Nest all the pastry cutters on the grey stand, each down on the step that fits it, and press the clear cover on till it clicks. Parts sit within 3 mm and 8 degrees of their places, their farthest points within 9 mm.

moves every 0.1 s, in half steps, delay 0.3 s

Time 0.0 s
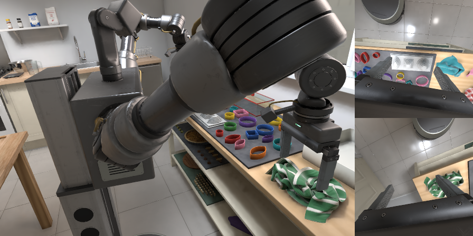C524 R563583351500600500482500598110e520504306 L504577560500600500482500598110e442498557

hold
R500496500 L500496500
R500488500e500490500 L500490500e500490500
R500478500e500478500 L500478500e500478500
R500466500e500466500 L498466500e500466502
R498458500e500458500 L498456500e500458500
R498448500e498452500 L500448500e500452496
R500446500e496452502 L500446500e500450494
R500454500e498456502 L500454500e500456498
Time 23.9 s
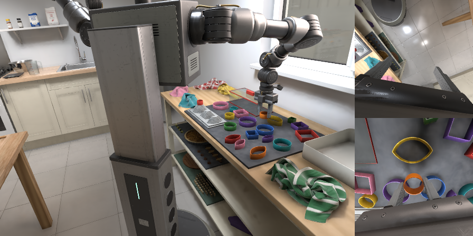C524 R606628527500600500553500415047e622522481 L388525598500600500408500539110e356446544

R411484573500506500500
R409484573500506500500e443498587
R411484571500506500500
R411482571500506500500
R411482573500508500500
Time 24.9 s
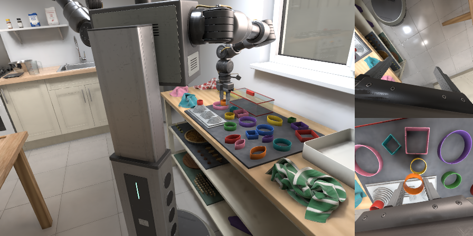C524 R560620564500600500542500409047e594523522 L388525598500600500408500539110e356445544

R415490569500506500500e395494553
R423496561500506500500
R442502547502504500500
R462508530502504500500
R482508514
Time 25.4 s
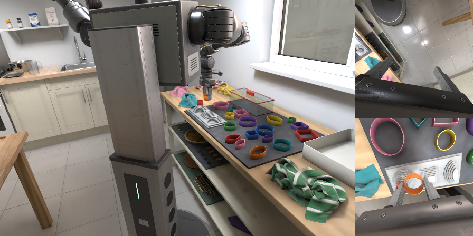C524 R537617582500600500537500407047e570523537 L388525598500600500408500539110e356446544

R496504504
hold
hold
hold
R500516498
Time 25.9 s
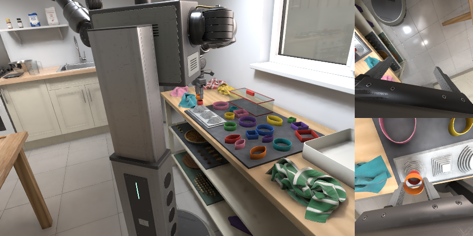C524 R528618589500600500534500406047e557524542 L388525598500600500408500539110e356446544

R500532498
R500542498
R502542500
R500536500
R500526500
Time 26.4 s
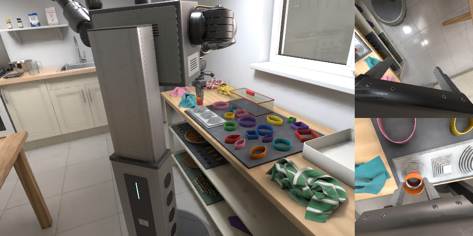C524 R528621589500600500534500406047e556526541 L388525598500600500408500539110e356446544

R500512500
hold
hold
R500500500500500500510
R500500500500500500505
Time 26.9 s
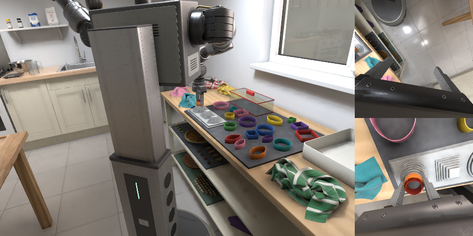C524 R528629589500600500534500406047e553531541 L388525598500600500408500539110e356446544

hold
hold
R502496498
R502480498
R504460498
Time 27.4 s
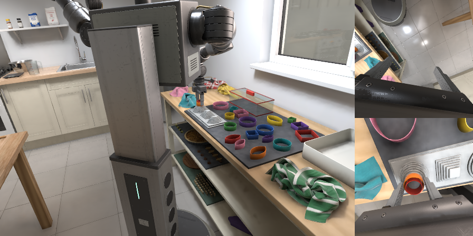C524 R528629589500600500534500406052e553531541 L388525598500600500408500539110e356446544

R516438488
R536428474500500500518
R564450455
R583486439e602482463
R593518433
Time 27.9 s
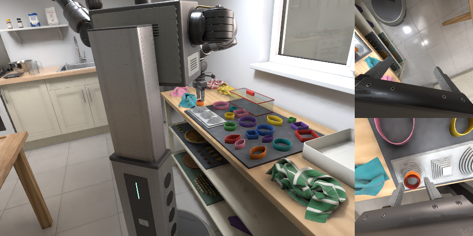C524 R530619587500600501534500406052e558527541 L387525598500600500408500539110e356446544

R593536433
R587546435
R583548437498500500500
R579550441
R573550447
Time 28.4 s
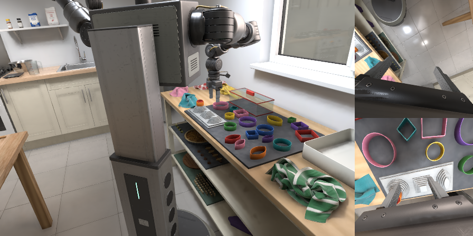C524 R551620572500600501534501406070e583523531 L388525598500600500408500539110e356446544

R552542464
R532534478
R514520490
hold
hold
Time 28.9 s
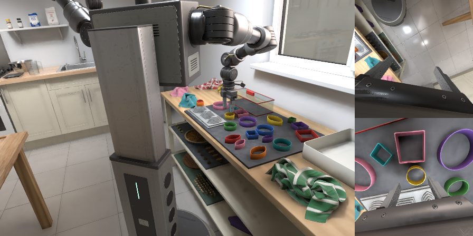C524 R568632560500600500534500406070e597530518 L388525598500600500408500539110e356446544

hold
hold
R500516500
R500534500
R500542498
R500534498
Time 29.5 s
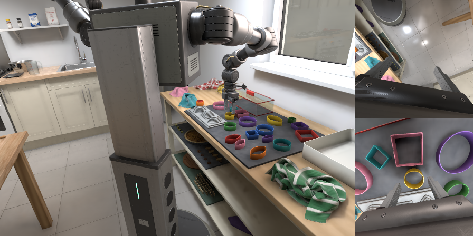C524 R570633559500600500534500406070e598531517 L388525598500600500408500539110e356446544

R500520500
hold
hold
R500498500500500502483
R500500500
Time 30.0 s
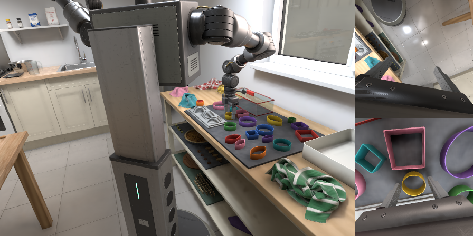C524 R570641559500600500534500406070e596537517 L388525598500600500408500539110e356446544

hold
hold
hold
R500500500502500500494
R500498500
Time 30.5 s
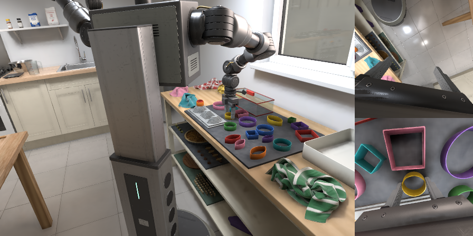C524 R570641559499600500534500406057e596537517 L388525598500600500408500539110e356446544

R498488500
R494474504
R476458518e490470520
R456448532
R436444547498500498500
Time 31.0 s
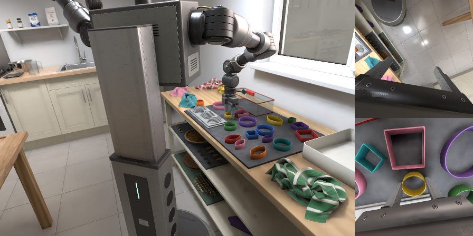C524 R569640559499600501534501406056e596536516 L388525598500600500408500539110e356446544

R425444555
R419446559
R417450559
R417454561
R417458559
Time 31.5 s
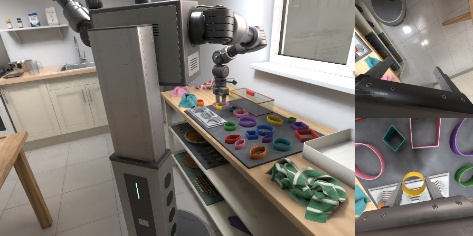C524 R556627570500600500534500406056e589529525 L388525598500600500408500539110e356446544

R419466557
R425476553
R444494541
R466508526
R488512510
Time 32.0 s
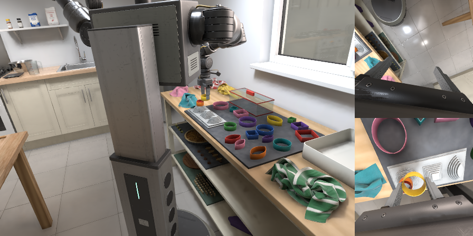C524 R535617584500600500534500406056e568524538 L388525598500600500408500539110e356445544

hold
hold
hold
hold
R498518500
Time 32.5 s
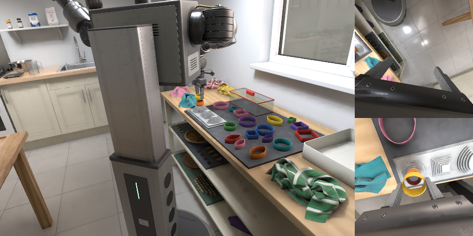C524 R529617589500600500534500406056e557525541 L388525598500600500408500539110e356445544

R498538500
R500550500
R500546502
R500540500
R500530500
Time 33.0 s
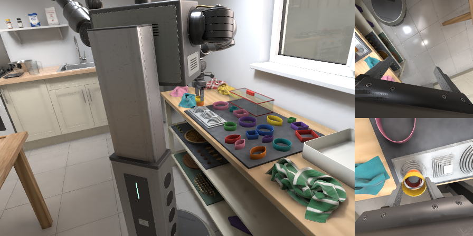C524 R528622589500600500534500406056e556527541 L388525598500600500408500539110e356446544

R500516500
hold
hold
R500500498500500500510
R500500500500500500505
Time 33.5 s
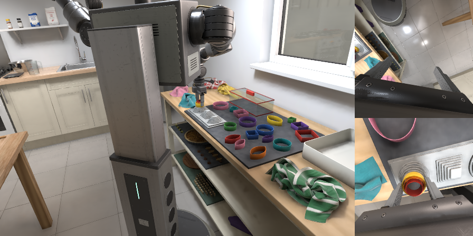C524 R528630589500600500534500406056e552533541 L388525598500600500408500539110e356446544

hold
hold
hold
hold
R502496498
R502482498
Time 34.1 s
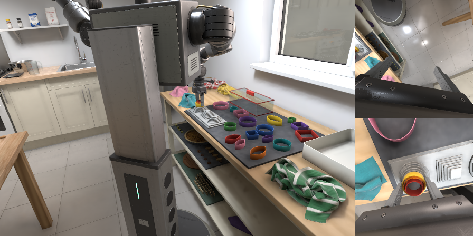C524 R528630589500600500534500406061e552533541 L388525598500600500408500539110e356446544

R502462496
R510440482e548452500
R520428464e574446489
R535442434
R547468414500500502514
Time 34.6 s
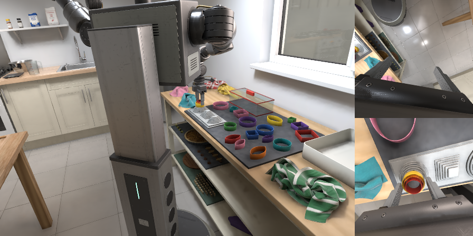C524 R528626589500600500534500406061e555531541 L388525598500600500408500539110e356446544

R555496399e602484455
R555512399e590488453
R553522397e582502449
R549530400
R549532402
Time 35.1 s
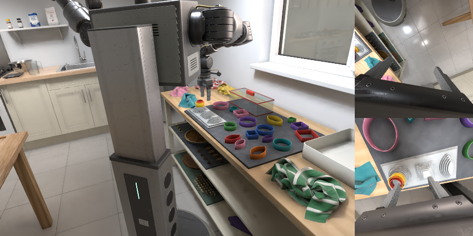C524 R537615572500600501534501406075e578522534 L388525598500600500408500539110e356445544

R551532402
R553534403
R551536404
R547536410
R541536420
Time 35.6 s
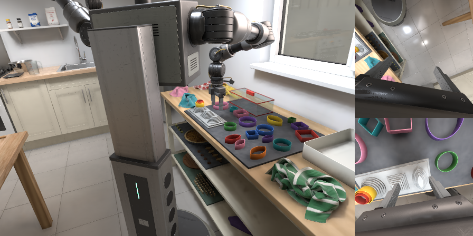C524 R550622547499600501534501406075e597525519 L388525598500600500408500539110e356446544

R529532442
R520528464
R510516484
hold
hold
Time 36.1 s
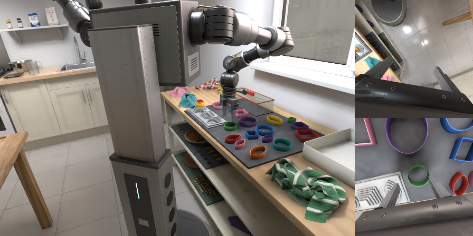C524 R562631526499600501534501406075e610532502 L388525598500600500408500539110e356446544

hold
hold
R498518500
R498534500500500498500
R498540498
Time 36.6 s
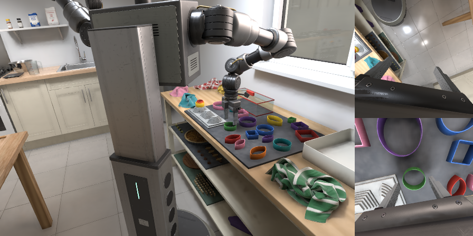C524 R563633524499600500534500406075e611533500 L388525598500600500408500539110e356446544

R500534500
R500522500
hold
hold
R500498500500500500486
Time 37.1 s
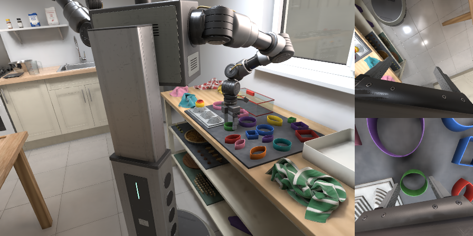C524 R563641524500600500534500406075e609538500 L388525598500600500408500539110e356446544

hold
R500500500
hold
R500498500
R500488500500500500494
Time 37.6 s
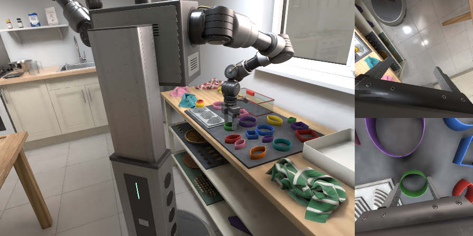C524 R562641524500600500534500406066e609539500 L388525598500600500408500539110e356446544

R498474506
R490458520
R478444540
R467442564
R457448580
R453458590
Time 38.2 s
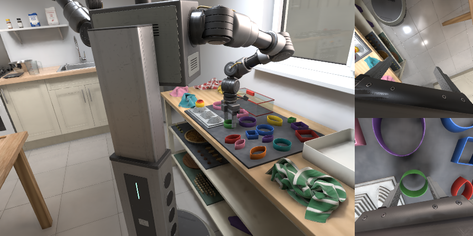C524 R562637526500600500534500406066e609536502 L388525598500600500408500539110e356446544

R451466594
R451472594
R449474596
R449476596e425480563
R449478596e423476559
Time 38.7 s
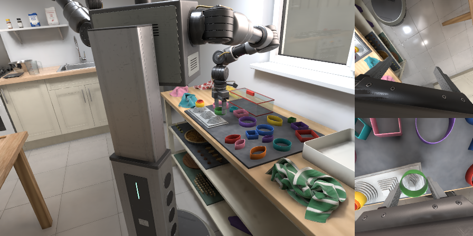C524 R551624546500600500534500406066e598529518 L388525598500600500408500539110e356446544

R449478596
R449480596
R451484592
R457490582
R469498562
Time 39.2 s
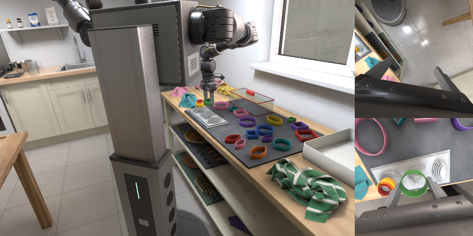C524 R538619570500600500534500406066e578524533 L388525598500600500408500539110e356446544

R480506540
R492508518
hold
R502500500
hold
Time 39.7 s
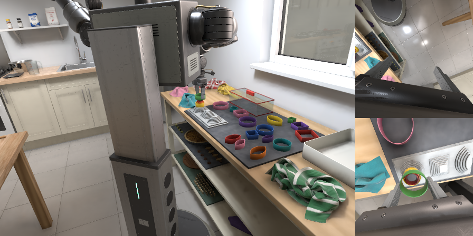C524 R528617588500600500534500406066e558523541 L387525598500600500408500539110e356446544

hold
R500516500
R500532500
R500542500
R500540500
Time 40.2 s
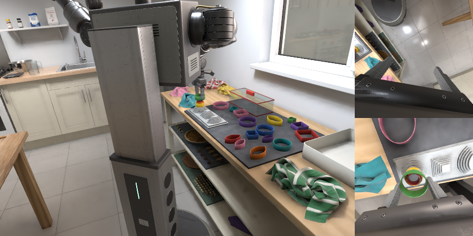C524 R528617589500600500534500406066e557524542 L388525598500600500408500539110e356446544

R500538500
R500534500
R500528500
R500522500
hold
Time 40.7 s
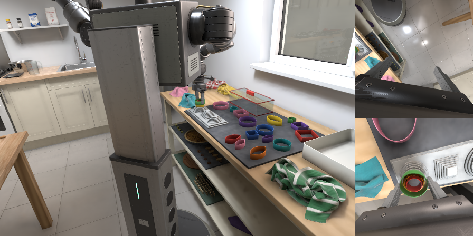C524 R528627589500600500534500406066e554530541 L388525598500600500408500539110e356446544

R500504500
hold
hold
R500500498500500500510
R500498500500500500505
hold
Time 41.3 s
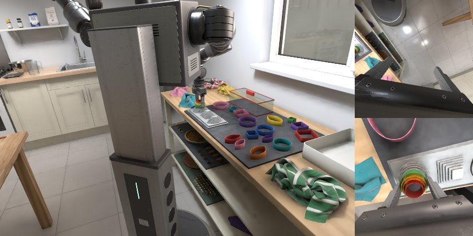C524 R528631589500600500534500406066e552533541 L388525598500600500408500539110e356446544

hold
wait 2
R500496498
R502482498
R504462496
R512438484
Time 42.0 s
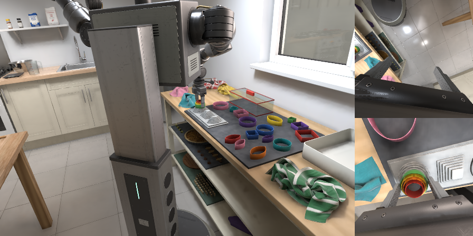C524 R528631589500600500534500406071e552533541 L388525598500600500408500539110e356446544

R522424466500502500500
R539432442500504500500
R553454421498504502518e606468463
R563478409498506502500e606468455
R567492403498506500500e598472451
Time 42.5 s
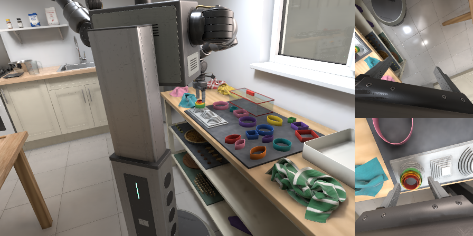C524 R530620586501600501533500406071e561525540 L387525598500600500408500539110e356446544

R565506399498506500500e591486445
R563512403498506500500
R563516401498506500500
R565516401498506500500
R565518403500506502500
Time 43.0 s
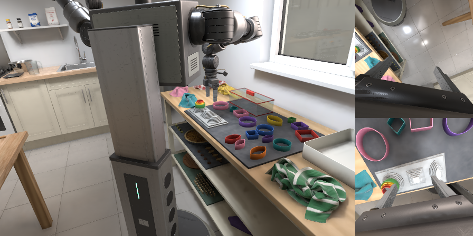C524 R545614564501600501529500404089e587518529 L388525598500600500408500539110e356446544

R565516405500506502500
R563516405498506500500
R563516403498506500500e559500413
R563516403500506500500e557506401
R563514405500506500500e555510391
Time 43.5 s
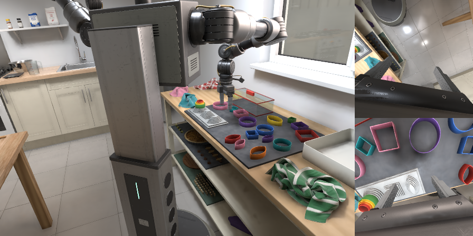C524 R562618540500600501524501403089e607521510 L388525598500600500408500539110e356446544

R563516405498506500500
R565516403498506500500
R565516403500506500500
R563516405500506500500
R563516405500506500500
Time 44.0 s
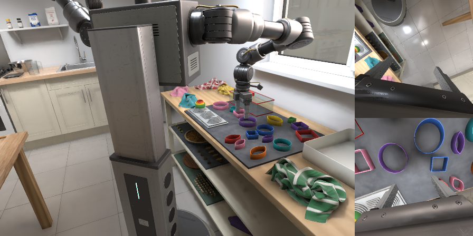C524 R578622516500600500519500402089e621523485 L388525598500600500408500539110e356446544

R563516405500506500500
R563516405500506500500
R563518407500506500500
R561522411500506500500
R553522421
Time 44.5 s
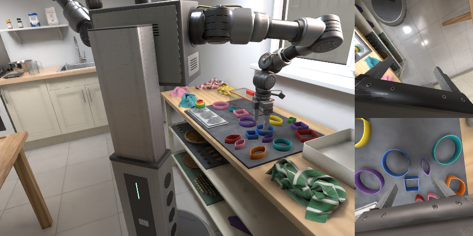C524 R594626492499600500513500401089e627522453 L388525598500600500408500539110e356446544

R539522442500504498500
R524520464
R510514482
hold
hold
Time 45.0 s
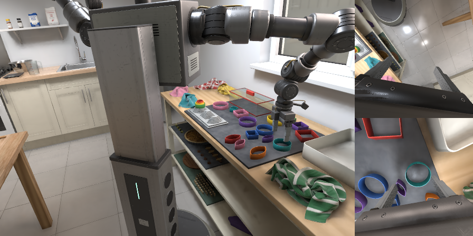C524 R608631471500600500509500400089e625518430 L388525597500600500408500539110e356446544

hold
R498518500
R498536500
R498542502
R500534500e504510524
